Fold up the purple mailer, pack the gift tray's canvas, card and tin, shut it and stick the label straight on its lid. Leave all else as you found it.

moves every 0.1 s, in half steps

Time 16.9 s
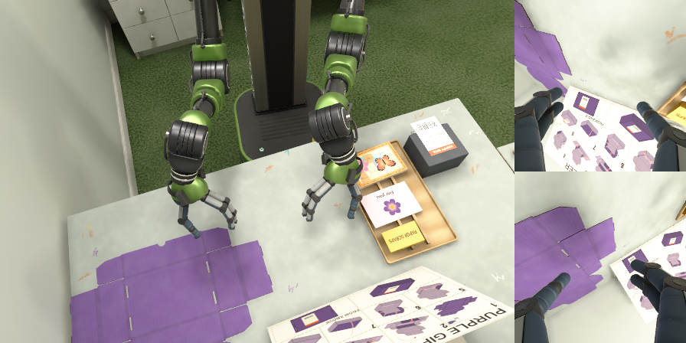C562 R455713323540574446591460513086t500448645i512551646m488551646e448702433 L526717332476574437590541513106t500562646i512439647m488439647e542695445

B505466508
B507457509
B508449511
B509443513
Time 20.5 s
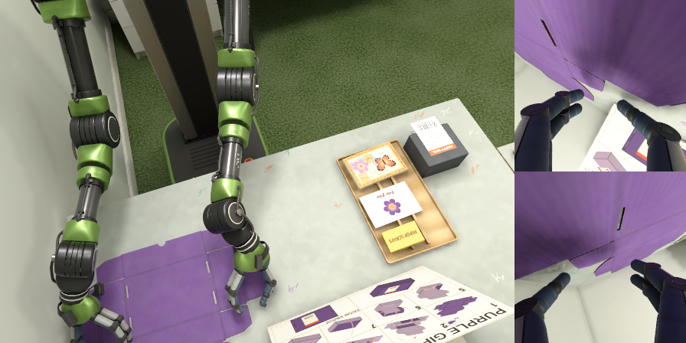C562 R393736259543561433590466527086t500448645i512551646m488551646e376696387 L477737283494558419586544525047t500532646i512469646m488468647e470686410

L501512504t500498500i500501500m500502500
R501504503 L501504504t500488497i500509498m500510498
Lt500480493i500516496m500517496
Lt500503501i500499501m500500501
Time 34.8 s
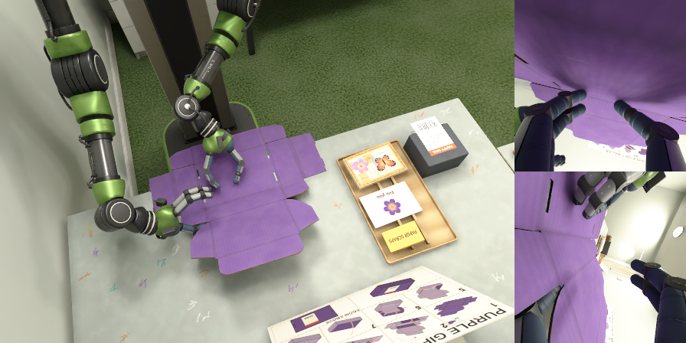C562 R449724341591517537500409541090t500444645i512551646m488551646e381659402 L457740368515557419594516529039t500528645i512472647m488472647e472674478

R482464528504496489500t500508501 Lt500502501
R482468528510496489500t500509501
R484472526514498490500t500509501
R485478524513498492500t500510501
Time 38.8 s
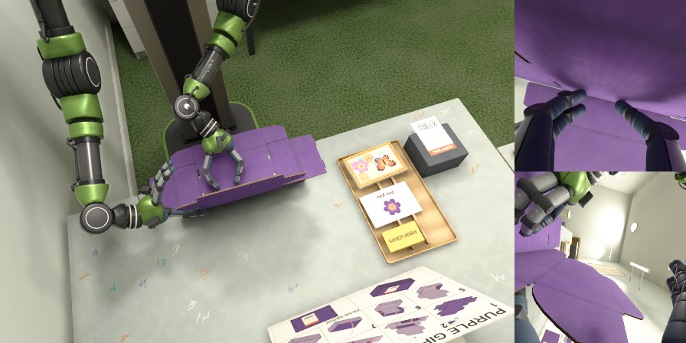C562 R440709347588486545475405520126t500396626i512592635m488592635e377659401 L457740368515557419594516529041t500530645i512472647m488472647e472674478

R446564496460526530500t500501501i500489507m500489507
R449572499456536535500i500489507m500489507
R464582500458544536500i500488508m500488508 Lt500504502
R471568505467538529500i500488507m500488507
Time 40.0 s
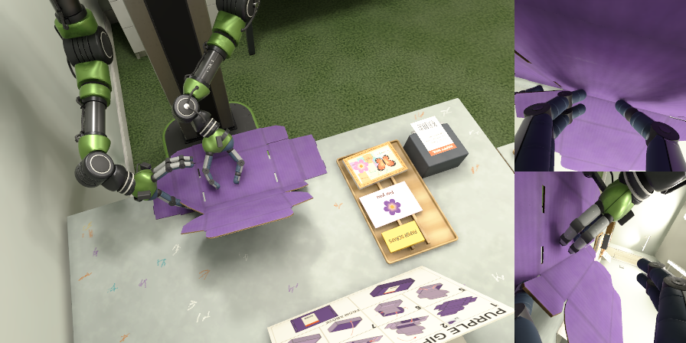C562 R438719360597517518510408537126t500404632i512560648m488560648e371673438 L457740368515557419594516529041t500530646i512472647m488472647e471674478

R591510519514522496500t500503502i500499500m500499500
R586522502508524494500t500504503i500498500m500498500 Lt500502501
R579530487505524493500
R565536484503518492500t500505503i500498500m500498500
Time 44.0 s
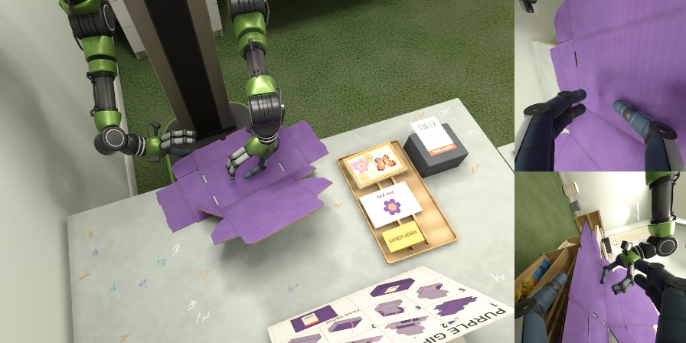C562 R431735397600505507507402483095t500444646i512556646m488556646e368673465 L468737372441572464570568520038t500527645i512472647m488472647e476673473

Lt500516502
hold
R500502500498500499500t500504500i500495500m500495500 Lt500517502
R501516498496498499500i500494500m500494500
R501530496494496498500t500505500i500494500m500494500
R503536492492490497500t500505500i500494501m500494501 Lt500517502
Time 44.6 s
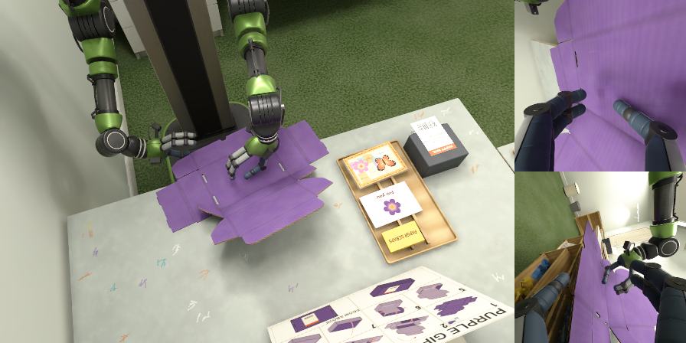C562 R432738397600505508506401485085t500448646i512550646m488550646e368673463 L468737372441572464570568520038t500528645i512472647m488472647e476673473

R502534488489486494500t500505500i500494501m500494501 Lt500518502
R503528484487482494500t500505500i500494500m500494500
R504524482486480493500t500505500
R504520482486480493500t500505500i500496500m500496500
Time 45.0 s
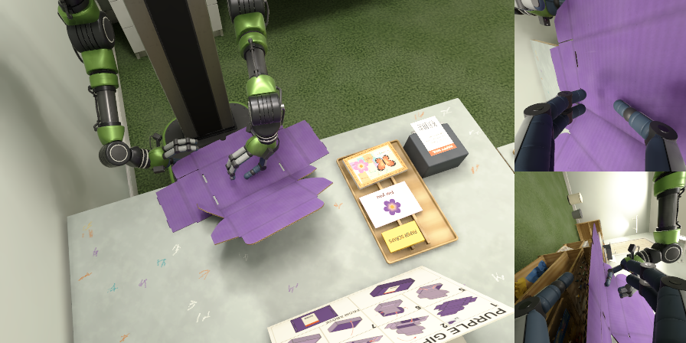C562 R432743395598502518503400493074t500454646i512544646m488544646e369674454 L468736372441572464570568520039t500528645i512472647m488472647e476673473

R503516484486482493500t500505500i500495500m500495500 Lt500519502
R502512488487486495500t500505500i500495500m500495500
R503508492491490497500t500505500i500495500m500495500 Lt500519501
R501506496t500505500i500495500m500495500
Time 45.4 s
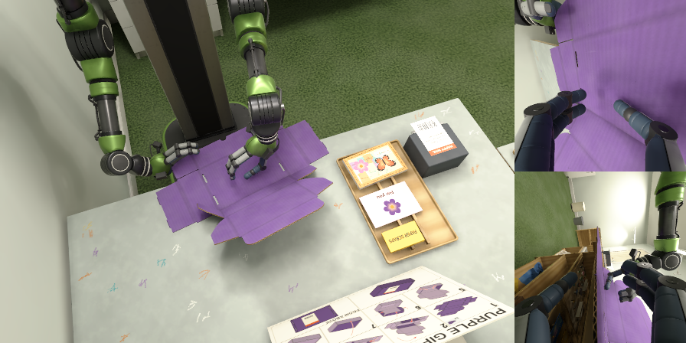C562 R432745393597500526500400499063t500459646i512539647m488539647e370674446 L468736372441572464570568520039t500528645i512472647m488472647e476673473

Rt500505500i500495500m500495500 Lt500519501
Rt500505500i500495500m500495500 Lt500519502
Rt500505500i500495500m500495500 Lt500519502
Rt500505500i500495500m500495500
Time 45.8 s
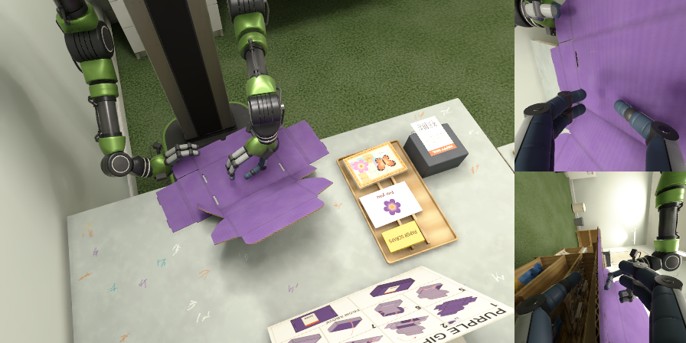C562 R432745392596500526500400500052t500465646i512534647m488534647e370674444 L468736372441572464570568520039t500529645i512472647m488472647e476673473

Rt500505500i500495500m500495500
Rt500505500i500495500m500495500 Lt500520502
Rt500505500i500495500m500495500
Rt500505500i500495500m500495500
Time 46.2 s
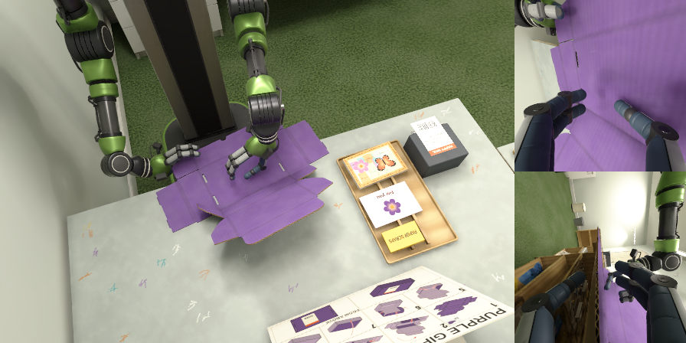C562 R432745393596500526500400500040t500470646i512528647m488528647e370674444 L468736372441572464570568520040t500529645i512472647m488472647e476673473

Rt500505500i500495500m500495500
Rt500505500i500495500m500495500
Rt500505500i500495500m500495500
Rt500505500i500495500m500495500
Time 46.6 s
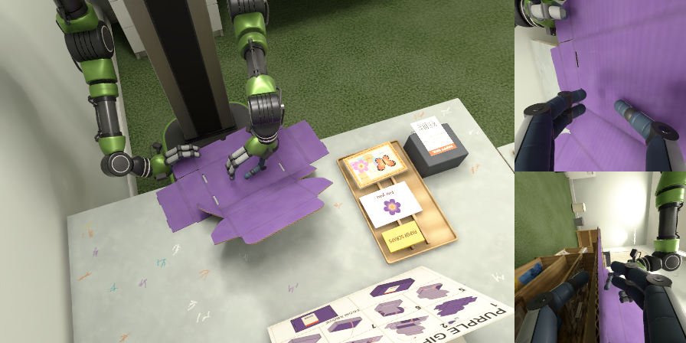C562 R432745393596500526500400500029t500476646i512523647m488523647e370674445 L468736372441572464570568520040t500529645i512472647m488472647e476673473

Rt500505500i500495500m500495500 Lt500520502
Rt500505500i500495500m500495500
Rt500505500i500495500m500495500
Rt500505500i500495500m500495500
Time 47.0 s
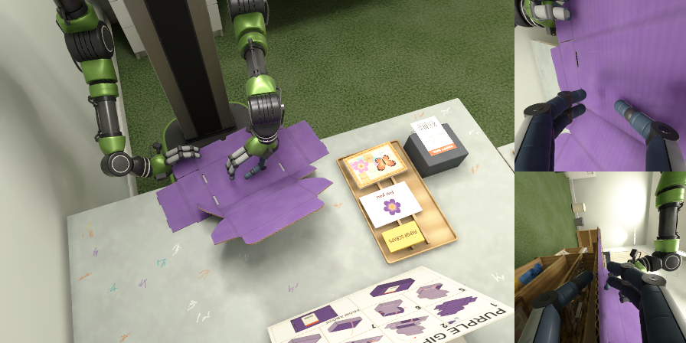C562 R432745393596500526500400500018t500482646i512517647m488517647e370674445 L468736372441572464570568520040t500529645i512472647m488472647e476673473

Rt500505500i500495500m500495500
Rt500505500i500495500m500495500
Rt500505500i500495500m500495500
Rt500505500i500495500m500495500
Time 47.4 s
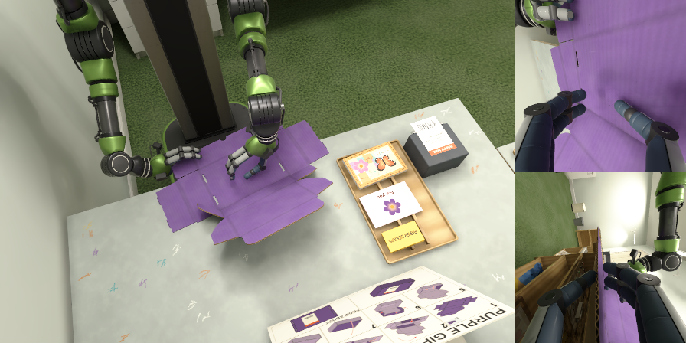C562 R432745393596500526500400500006t500488646i512511647m488511647e370674445 L468736372441572464570568520040t500529645i512472647m488472647e476673473

Rt500505500i500495500m500495500
Rt500506500i500495500m500495500 Lt500521502
Rt500501500i500495500m500495500
Rt500507496i500495497m500495497
Rt500515491i500489494m500489494 L501504504
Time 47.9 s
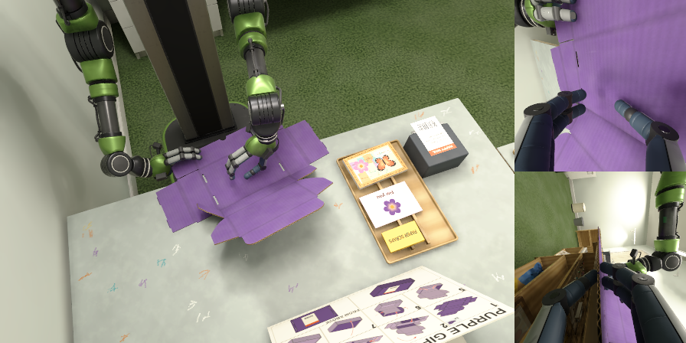C562 R432745393596500526500400500000t500491646i512507647m488508647e370674444 L468736372441572464570568520040t500529645i512472647m488472647e476673473

Rt500523486i500484490m500483490 L501488504
R501500503500502500500i500484492 L502480505t500520502
R498498506500506500500t500521488 L507482505500498500500t500517501
R498498512500512500500t500520489i500484492 L509492505t500511501
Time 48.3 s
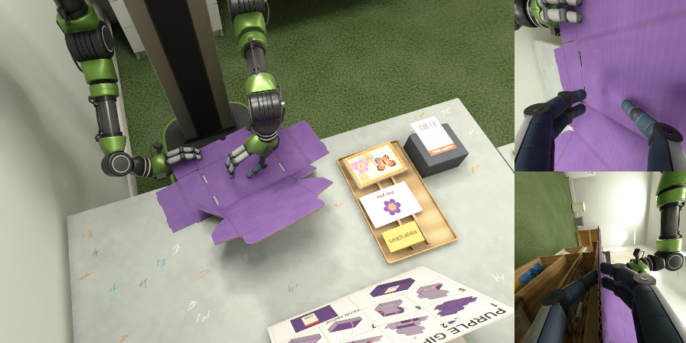C562 R433745393597500525500400500000t500493644i512507646m488507646e370674445 L468734372440572464570568521052t500541648i512472647m488472647e476673474

R499498516500516500500 Lt500505500
R498500518500518500500 Lt500500499
R498500518500520500500 Lt500497499
R497500516500520500500 L499506502t500494499
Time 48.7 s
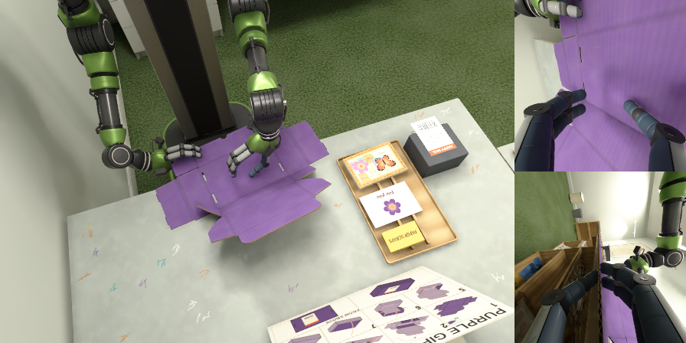C562 R432745395599500517500400500000t500493644i512507646m488507646e369674453 L469733372441572463570569521053t500543647i512472647m488472647e476673474

R497498514500518500500 L497508501t500490499
R498498512500514500500 L499512502t500489499
L499518502t500491499
L499522502
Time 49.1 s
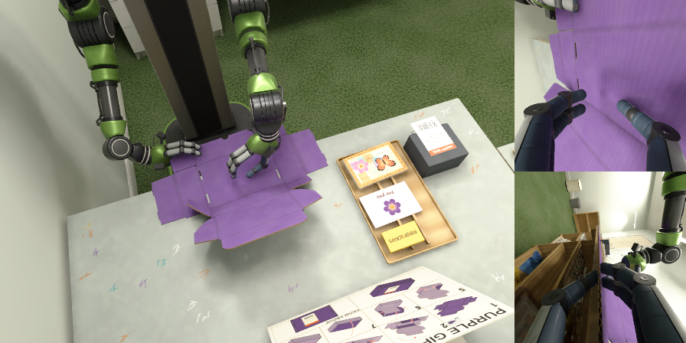C562 R432745396600500508500400499000t500493644i512507646m488507646e369673459 L469735372441572463570569521042t500532646i512472647m488472647e476673474

L499524502
L500520500
L497516501
Lt500506501
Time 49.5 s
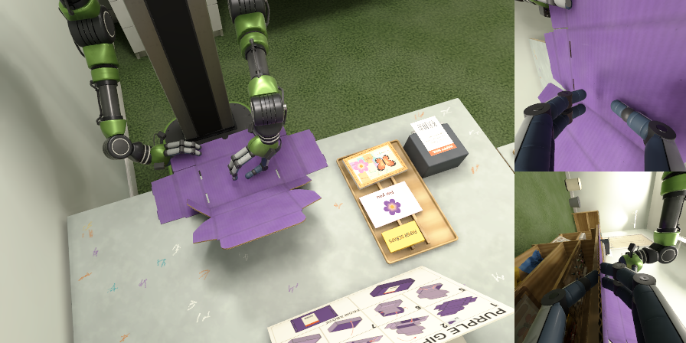C562 R432745397600500508500400499000t500493644i512507646m488507646e369673459 L469738372441572463570568521034t500523644i512472647m488472647e477673473

Lt500508502
Lt500510503
Lt500511503
R501496503502500501500t500515492i500488494m500487494 Lt500513503
R501476504516496508500t500505497i500496498m500496498 L496504501t500514503
R499452508531494513500t500499500i500501500m500501500 L497502501t500515503
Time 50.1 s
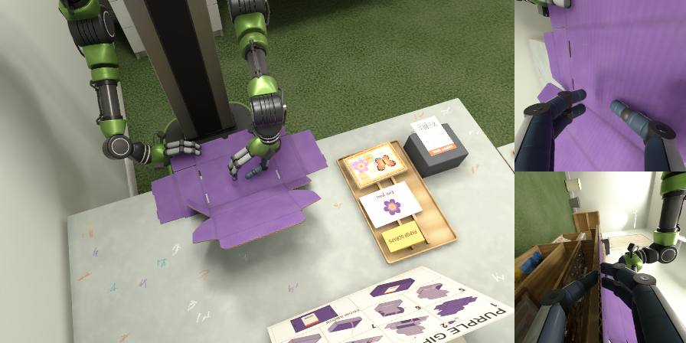C562 R432744397600501508501400497000t500492644i512507646m488507646e368673459 L469738372441572463570568521034t500523644i512472647m488472647e477673473

R500438506533494516500t500498500i500502500m500503500 Lt500516504
R499432502524496510500t500498499i500504500m500505500 Lt500517504
R503426492516500508500t500499499i500505500m500506500 Lt500519504
R507418486515502505500t500492499i500513501m500513501 Lt500520504
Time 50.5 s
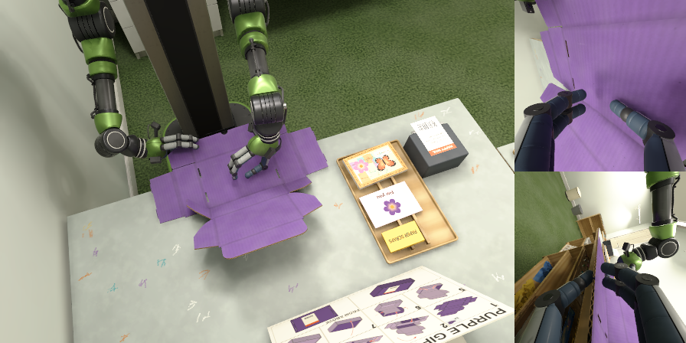C562 R432734397599507511509402482010t500483646i512510646m488510646e368673463 L470736372441572463570568521033t500522644i512472647m488472647e477673473

R511418474515502505500t500483498i500520501m500520501 L495514502t500523504
R514426465513502505500t500475497i500526501m500526501 Lt500525504
R520438454510502508500t500470495i500528500m500528500 Lt500527504
R523448447507502511500t500469495i500529500m500529500 Lt500528503
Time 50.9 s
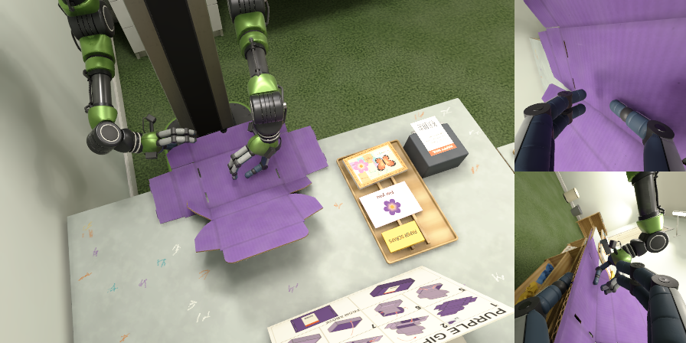C562 R434722393599510510512404474068t500450644i512535647m488535647e367673463 L469736372441572463570568521034t500523645i512472647m488472647e477673473

R529458440500500513500t500477496 Lt500528503
R532470437494498513500 Lt500528502
R536484440480492516500t500500501
R537494447471486517500t500508504 Lt500525501
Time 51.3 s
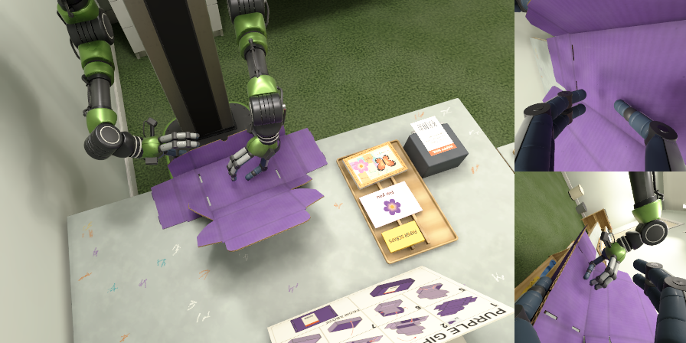C562 R438717383598518511520405475114t500424639i512555647m488555647e368674455 L469736371441571462570568520040t500529646i512472647m488472647e477673473

R535508455464482517500t500512506
R533518461463482515500t500513506m500501500 Lt500523500
R526524469466484512500t500514505i500501500
R522524474472486507500t500514504
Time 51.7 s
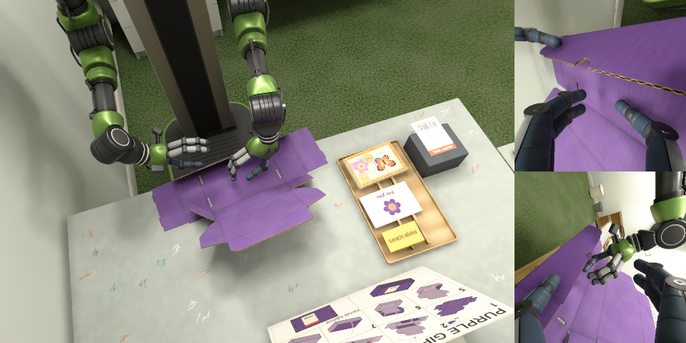C562 R443719377594530516531405495102t500436645i512555647m488556647e370674449 L469736371441571462570568520041t500530646i512472647m488472647e477673473

R514520484t500512502
R506510494492496499500 Lt500522501
R495492507506506494500
R485476520523516489500
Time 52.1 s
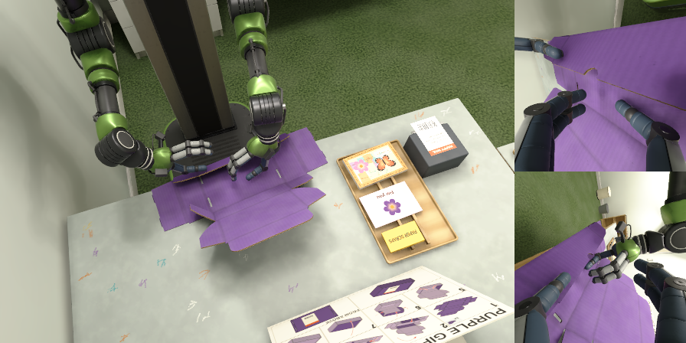C562 R444721376593532518532405500090t500448647i512556647m488556647e371674447 L469736371441571462570569520041t500530645i512472647m488472647e477673473

R472474537536522483500t500498500 Lt500521501
R464482549542524477500t500497499
R463496559534520476500t500496499
R464510562522512478500t500496499
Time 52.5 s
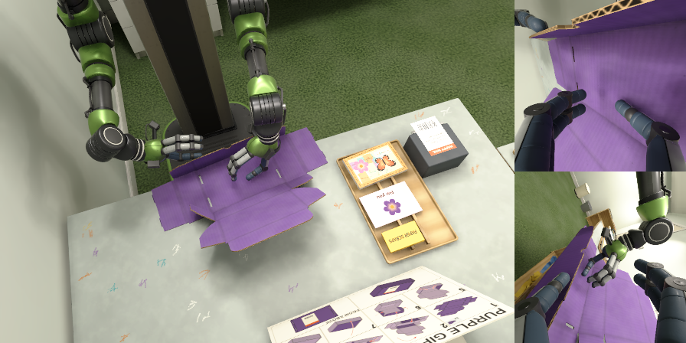C562 R439717382598518511520405477093t500446646i512556647m488556647e369674455 L469736371441571462570569520041t500530645i512472647m488472647e477673473

R471522560510504484500t500496499
R475530553502500488500t500498500
R485524537
R493514521498500495500 Lt500520502
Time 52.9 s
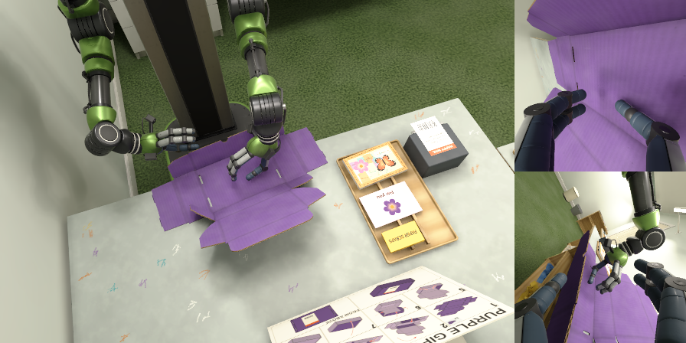C562 R434721391599510510512405473096t500443645i512556647m488556647e368673462 L469736371441571462570569520041t500530645i512472647m488472647e477673473

hold
hold
hold
R459512471484472503500 Lt500520501
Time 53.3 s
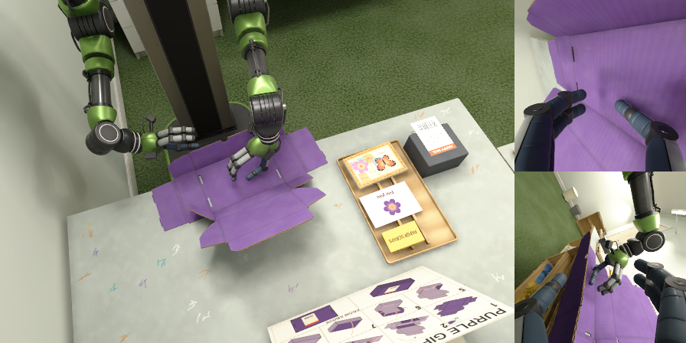C562 R434721392599509510511404474096t500443646i512556647m488556647e367673463 L469736371441571462570569520040t500529646i512472647m488472647e477673473

R418524444470444507500
R398530428463430508500
R411526433466434507500
R458508439477454507500
